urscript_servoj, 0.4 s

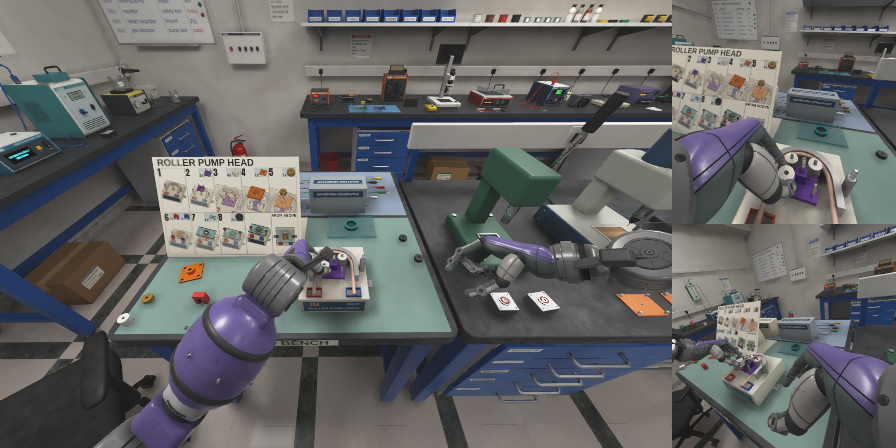R joints 3 81 1 115 122 -40 0, 386 -237 185, -19 68 -71, 96 27 0, 26, tips 15 18 124, 15 75 125, 6 44 74, -10 40 66. L joints 31 16 -34 123 -3 -81 81, 476 31 113, 29 -50 -81, -87 -49 -1, 8, tips 15 -31 124, 15 -63 125, 7 -45 63, -10 -43 56. Torso joints 494. Base. Head 0 41. Camera 135 0 545, 75 0 -66, 0 -100 0
servoj([0.0522, 1.4122, 0.0139, 2.0034, 2.1230, -0.7064, 0.0071]) # right
rq_move(186) # right
set_thumb([0.015, 0.018, 0.124]) # right
set_index([0.015, 0.075, 0.125]) # right
set_middle([0.006, 0.044, 0.074]) # right
set_ring([-0.010, 0.040, 0.066]) # right
servoj([0.5454, 0.2824, -0.5914, 2.1463, -0.0489, -1.4181, 1.4071]) # left
rq_move(233) # left
set_thumb([0.015, -0.031, 0.124]) # left
set_index([0.015, -0.063, 0.125]) # left
set_middle([0.007, -0.045, 0.063]) # left
set_ring([-0.010, -0.043, 0.056]) # left
set_torso([0.494])
set_base([0.000, 0.000, 0.0000])
set_head([0.0013, 0.7217])

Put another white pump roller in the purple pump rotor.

set_index([0.015, 0.074, 0.125]) # right
servoj([0.5274, 0.2845, -0.5949, 2.1284, -0.0611, -1.3840, 1.4126]) # left
rq_move(255) # left
set_thumb([0.016, -0.042, 0.121]) # left
set_index([0.017, -0.053, 0.122]) # left
set_ring([-0.010, -0.042, 0.056]) # left
